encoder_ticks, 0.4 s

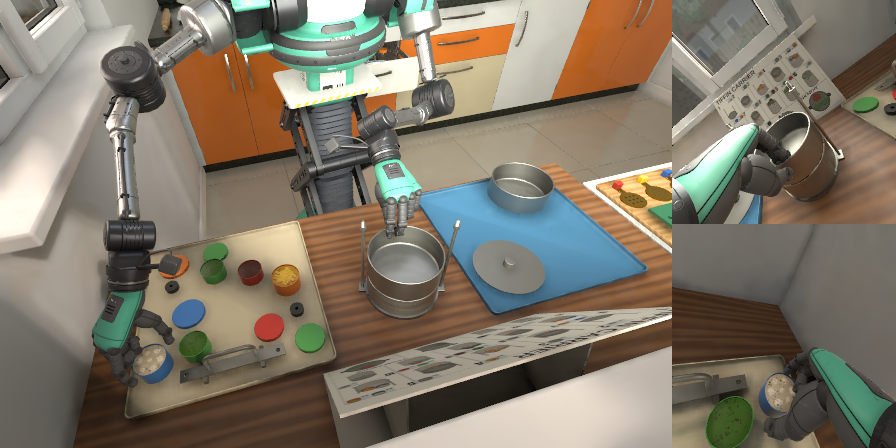R joints 75 62 -93 58 61 -33 67, 608 -560 37, 17 12 -98, 70 -71 4, 46, tips 15 5 124, 15 88 125, 6 43 74, -10 40 66, -22 39 59. L joints 36 6 -52 97 -14 -72 52, 548 -65 103, 32 -6 -95, -94 8 -32, 0, tips 15 -41 123, 23 -52 125, 7 -53 125, -10 -43 56, -22 -42 51. Torso joints 254. Base. Camera 987 -325 624, -68 22 -70, 35 94 -5
2904,2755,988,2708,2740,1675,2811,46,15,5,124,15,88,125,6,43,74,-10,40,66,-22,39,59,2462,2117,1454,3151,1889,1226,2642,0,15,-41,123,23,-52,125,7,-53,125,-10,-43,56,-22,-42,51,254,0,0,2048

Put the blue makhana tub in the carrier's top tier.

2904,2754,988,2707,2741,1675,2810,45,15,8,124,15,85,125,6,44,73,-10,40,65,-21,39,59,2459,2117,1452,3147,1886,1232,2645,0,20,-73,105,19,-35,117,4,-35,114,-10,-42,56,-21,-42,51,254,0,0,2048
